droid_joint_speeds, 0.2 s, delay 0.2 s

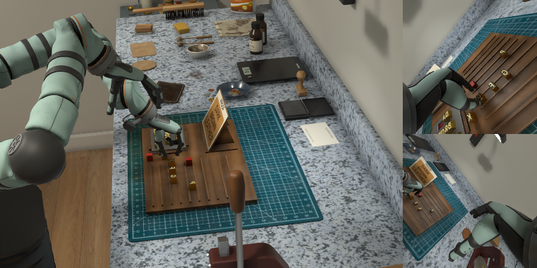R joints 115 84 -60 120 134 -115 103, 419 -207 326, 0 0 -100, 100 0 0, 81, tips 13 -10 103, 18 89 104, 3 90 105. L joints 101 44 -90 105 80 -77 105, 530 25 58, 0 0 -100, -98 17 0, 10, tips 13 -23 105, 13 -55 105, 6 -36 63. Torso joints 237. Base. Camera 260 -1457 952, 20 85 -49, 96 -27 -6

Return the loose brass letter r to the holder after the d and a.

[0.00, -0.01, 0.00, 0.00, 0.00, 0.00, 0.00, 0.00, 0.000, 0.000, 0.000, 0.000, 0.000, 0.000, 0.000, 0.000, 0.000, -0.11, -0.10, -0.07, -0.04, -0.16, -0.04, 0.23, 0.83, 0.001, 0.008, 0.000, 0.000, -0.016, 0.000, 0.000, 0.000, 0.000, 0.000, 0.000, 0.000, 0.00]
